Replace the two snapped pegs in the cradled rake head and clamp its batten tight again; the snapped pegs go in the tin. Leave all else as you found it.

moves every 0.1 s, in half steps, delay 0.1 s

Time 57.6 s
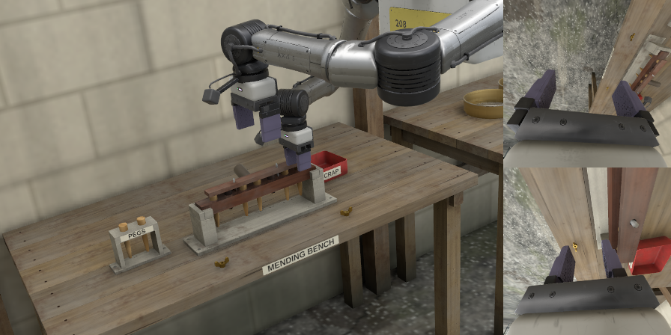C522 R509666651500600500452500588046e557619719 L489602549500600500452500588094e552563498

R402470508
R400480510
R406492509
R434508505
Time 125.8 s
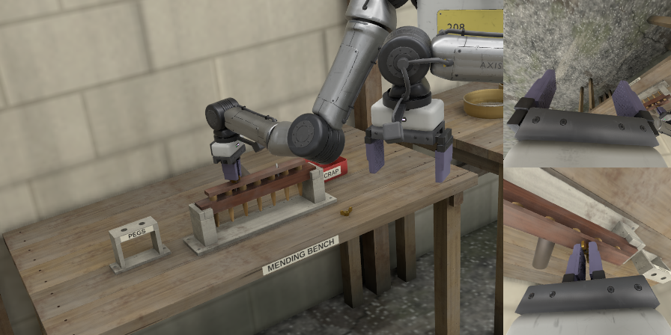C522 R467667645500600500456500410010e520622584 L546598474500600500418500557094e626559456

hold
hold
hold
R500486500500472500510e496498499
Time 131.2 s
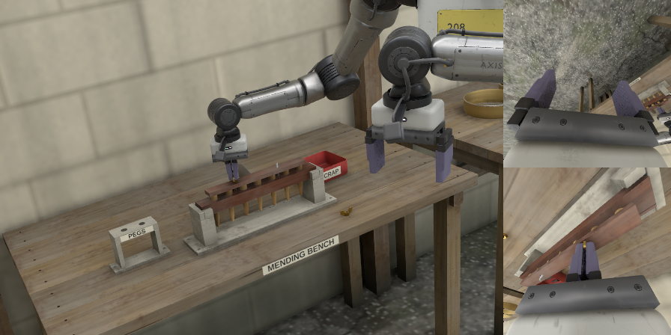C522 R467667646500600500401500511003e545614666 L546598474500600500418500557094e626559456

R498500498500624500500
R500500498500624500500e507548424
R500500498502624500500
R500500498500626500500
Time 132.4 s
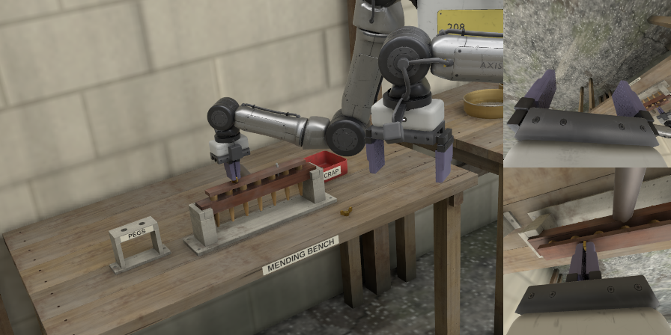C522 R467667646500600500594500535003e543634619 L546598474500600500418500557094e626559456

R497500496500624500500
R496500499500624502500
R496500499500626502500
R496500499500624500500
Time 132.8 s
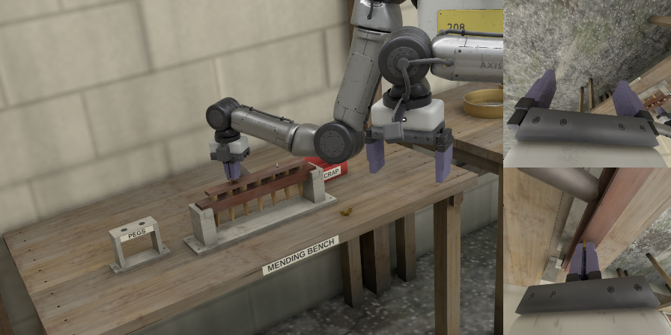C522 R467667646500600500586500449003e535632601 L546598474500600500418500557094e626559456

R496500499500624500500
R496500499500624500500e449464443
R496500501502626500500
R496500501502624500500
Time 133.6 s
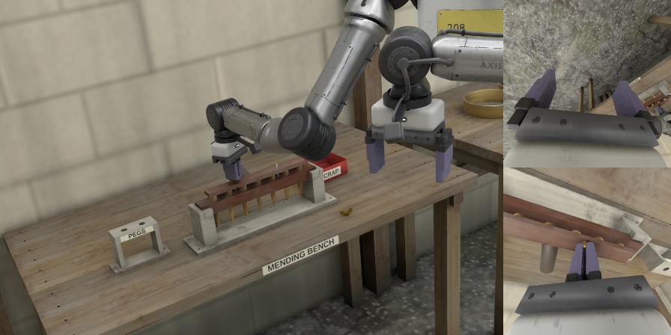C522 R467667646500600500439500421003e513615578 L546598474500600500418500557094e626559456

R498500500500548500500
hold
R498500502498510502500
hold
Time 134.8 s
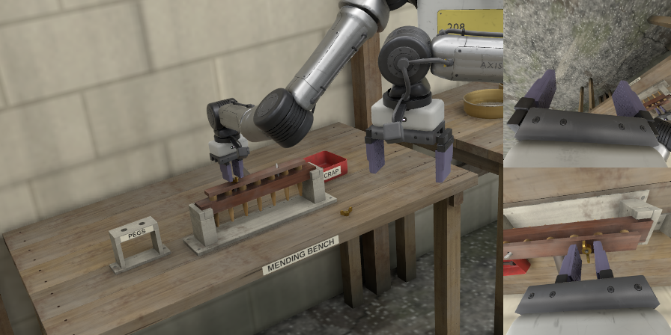C522 R467667645500600500416500446024e503604574 L546598474500600500418500557094e626559456

hold
R502478502500480500500
R506458501500464500500e501496490
R504466501502472500500e482472486
R502488500e460446488
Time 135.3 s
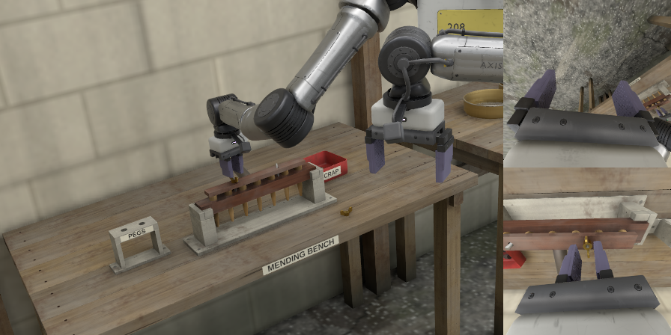C522 R467663646500600500424500436024e503604573 L546598474500600500418500557094e626559456

R498498500500498500500e449430495
Re448426501
Re449424509
Re451422513
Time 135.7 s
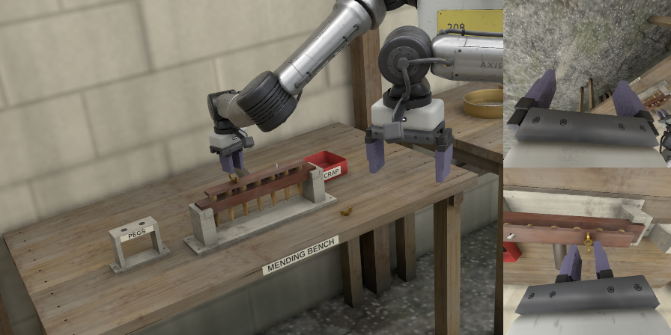C522 R467661646500600500427500432024e494591572 L546598474500600500418500557094e626559456

Re454422521
Re457422526
R508498501500486500503e473446520
R529492502500444500500e499492494
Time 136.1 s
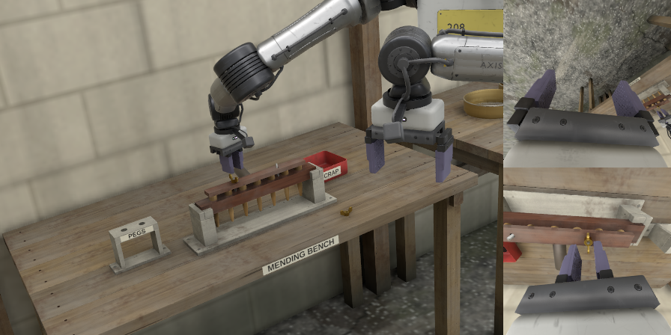C522 R467661646500600500427500432024e484575576 L546598474500600500418500557094e626559456

R553492503500404500500
R569500500500384500500
R575508503500380500500
R579518505502378500500e559588471
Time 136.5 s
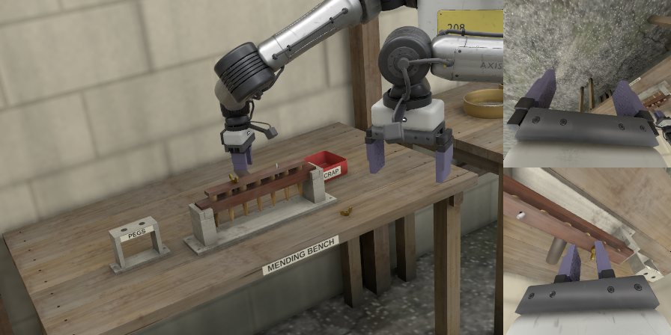C522 R477660646500600500475500403027e487578573 L546598474500600500418500557094e626559456

R585524504500378500500e569596474
R589526503500380500500e580600480
R587526504500380500500e591600485
R587526504500380500500e604602491
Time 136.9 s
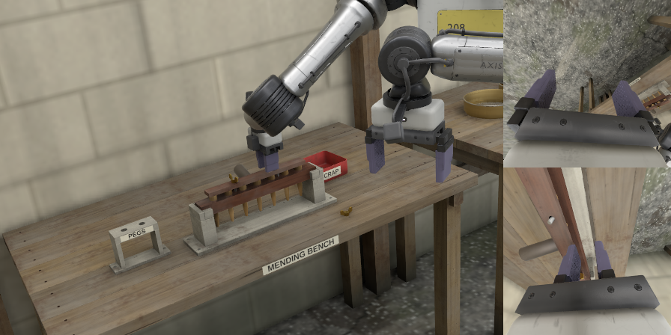C522 R494664647500600500557500418027e500597568 L546598474500600500418500557094e626559456

R589528503500380500500
R588528506500380500500
R587528504500380500500
R585528504500380500500
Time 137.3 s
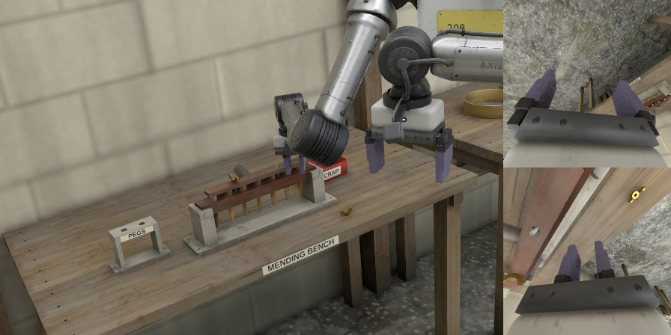C522 R512670647500600500599500490027e524618567 L546598474500600500418500557094e626559456

R583530502500382500500
R575534503500384500500e637542523
R567540503500384500500e603522515
R555546502500384500500e553506503
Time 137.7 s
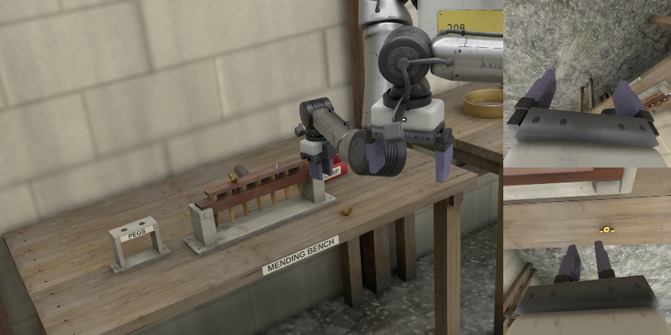C522 R529676648500600500574500568027e554630570 L546598474500600500418500557094e626559456

R547554501500382500500e511498494
R536562501500382500500e501498496
R528564500500386500500e496500501
R518556501500410500500e503502506
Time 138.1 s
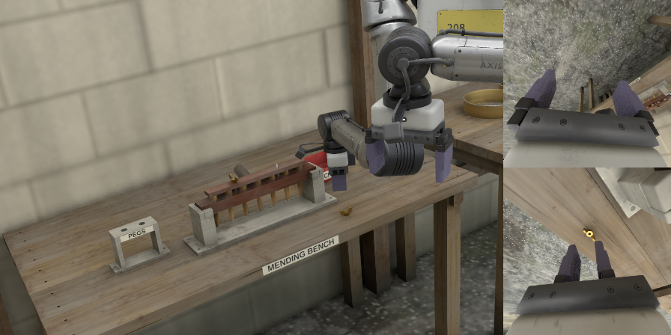C522 R539687649500600500499500600027e561631571 L546598474500600500418500557094e626559456

R506542499500438500500e503504506
R500522500500468500500e503502504
R500506500500488500500
hold
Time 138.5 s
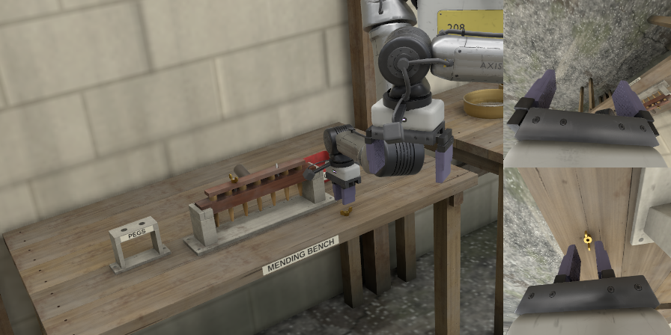C522 R541696648500600500452500588027e562632572 L546598474500600500418500557094e626559456

hold
R502516502
R505532503500502500500
R505538503
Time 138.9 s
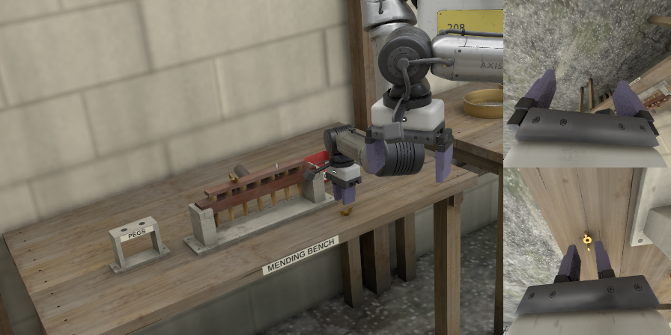C522 R541697649500600500452500587027e562632572 L546598474500600500418500557094e626559456

R502534502500502500473
R498524500
R500512500
R500504500
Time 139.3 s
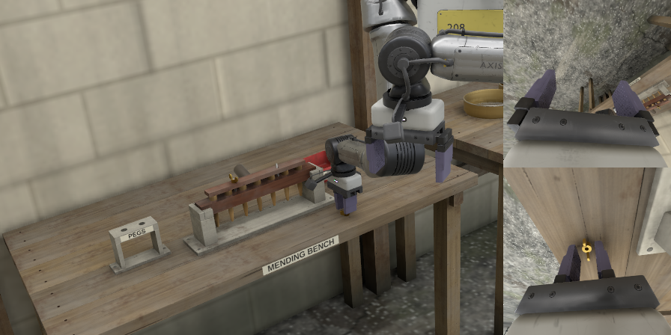C522 R542704649500600499453501588027e563633574 L546598474500600500418500557094e626559456

hold
hold
hold
hold
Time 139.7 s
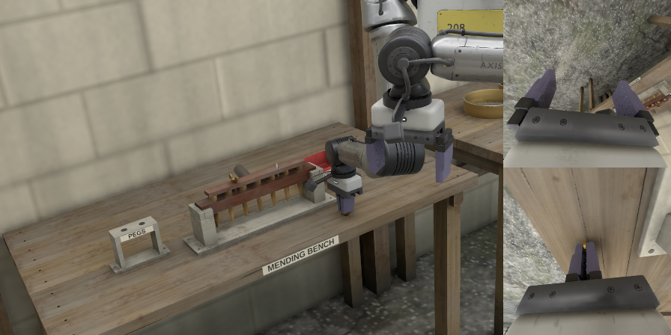C522 R542705649500600500453500588004e563633575 L546598474500600500418500557094e626559456

hold
R496468501500472500500e499496490
R492434503500440500500e494494485
R479412507500410500500e494496489
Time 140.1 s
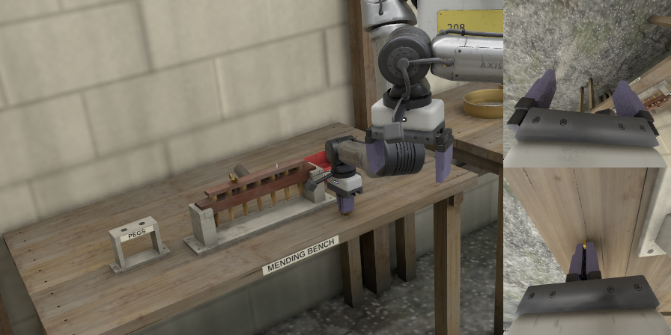C522 R542703649500600500447500585003e563632574 L546598474500600500418500557094e626559456

R463406509500390500500e496500503
R446406516500378500500e507510523
R432412522500376500500e521518549
R421422526500380502500e543528587
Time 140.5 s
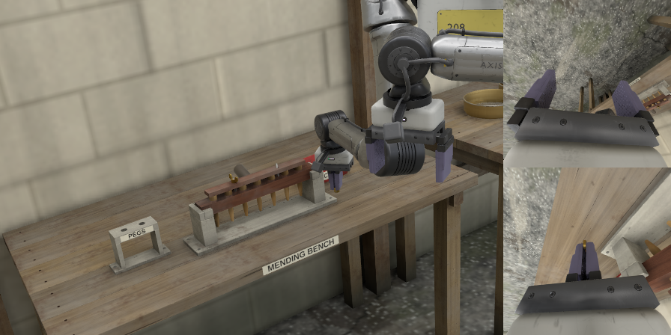C522 R535684651500600500404500528003e562633574 L546598474500600500418500557094e626559456

R413426529498382502500e570532635
R409432527498384500500e579524685
R411436529500386500500e563504715
R417444524498394500500e539480719
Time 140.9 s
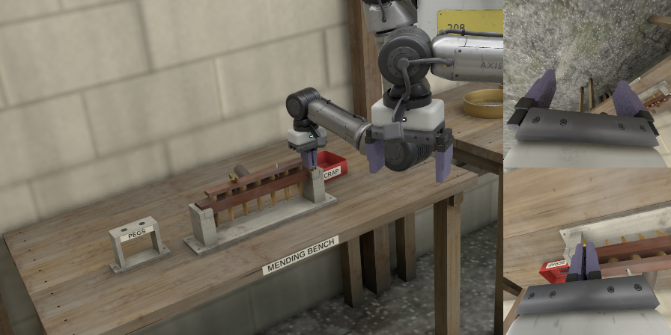C522 R517668657500600501415500447003e574638600 L546598474500600500418500557094e626559456

R422450521498402500500e517454720
R432462520498414500500e504430714
R446480518498430500500e494418685
R465494511498452498500e491428633
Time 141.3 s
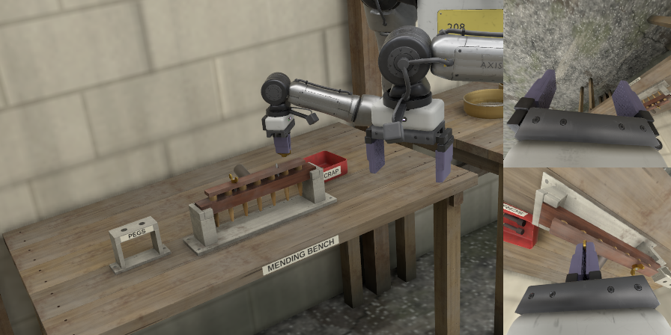C522 R501658661500600501470501405003e579630644 L546598474500600500418500557094e626559456

Re493460566
R496500499498494500500
hold
hold
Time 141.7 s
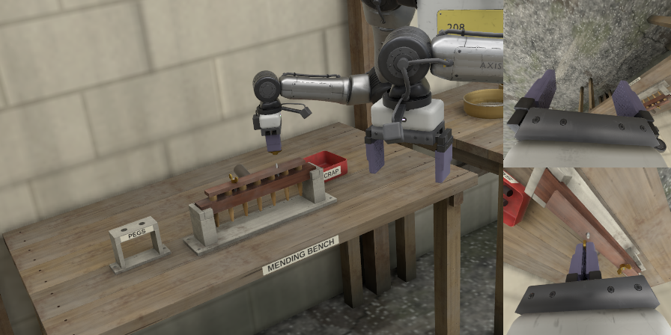C522 R497657662500600500491500400003e578621661 L546598474500600500418500557094e626559456

R500520500e503492510
R500540500e505486518
R502540500e505486520
R500524500e502488516
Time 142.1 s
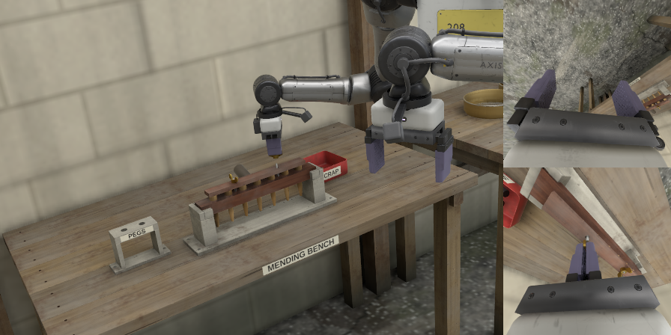C522 R497661662500600500491500400003e578619663 L546598474500600500418500557094e626559456

R500514500e500488516
R500510500e500488514
Re499494508
R500504500
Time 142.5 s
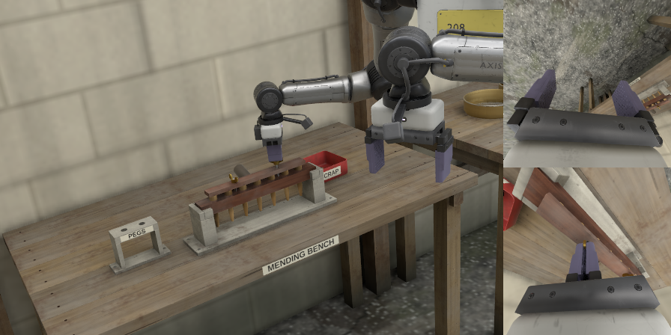C522 R497665662500600500491500400003e578617666 L546598474500600500418500557094e626559456

hold
hold
R500504500e501494506
R500508500500508500500e500488512
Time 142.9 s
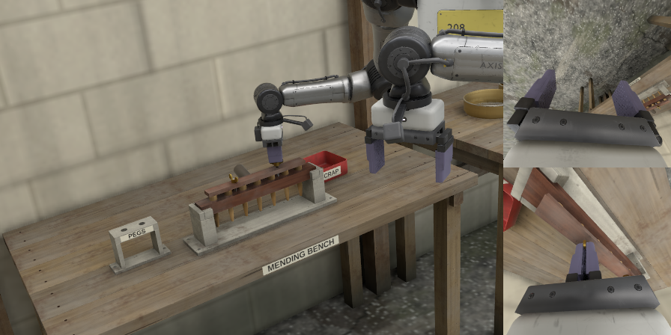C522 R497666662500600500491500400003e578617666 L546598474500600500418500557094e626559456

R500506500500548500500e501504494
R500502500500590500500
R500502500500616500500e502554429
R500502500500624500500
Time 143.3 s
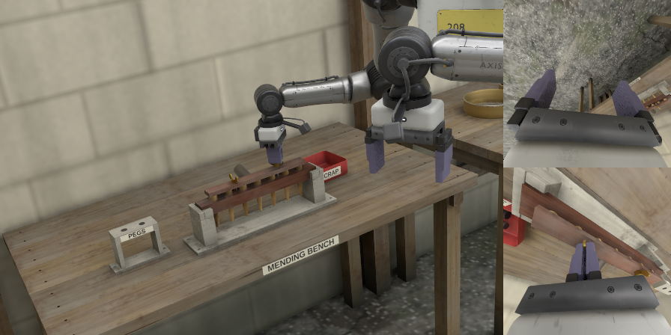C522 R497667662500600500461500408003e578618665 L546598474500600500418500557094e626559456

R500502498500628500500e489556411
R500502498500628500500
R498502498500626500500e476546404
R498502498500626500500
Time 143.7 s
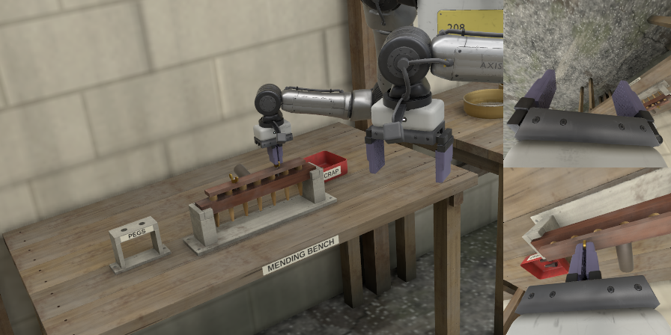C522 R497667663500600500404500473003e577629647 L546598474500600500418500557094e626559456

R498502498500628500500e462534402
R498502498500626500500
R498502498500626500500e450522406
R498502498500626500500
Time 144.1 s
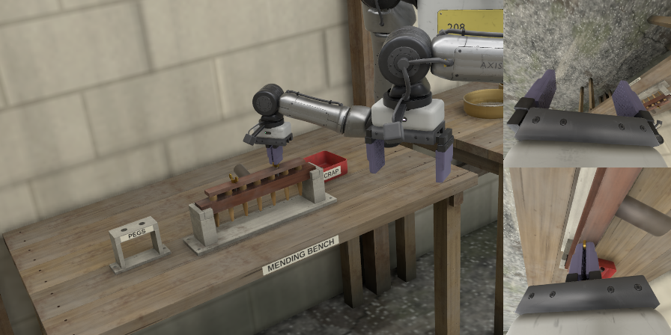C522 R497667663500600500419500558003e570636629 L546598474500600500418500557094e626559456

R497502496500624500500
R498502498500618500500e428500407
R498502498500620500500
R498502498500624500500
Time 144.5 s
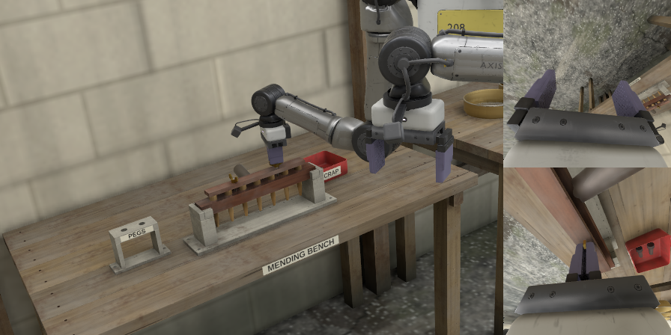C522 R497667663500600500492500600003e558638611 L546598474500600500418500557094e626559456

R498502498500626500500
R498502498498626500500e415472431
R498502498498626500500
R498502498498626500500
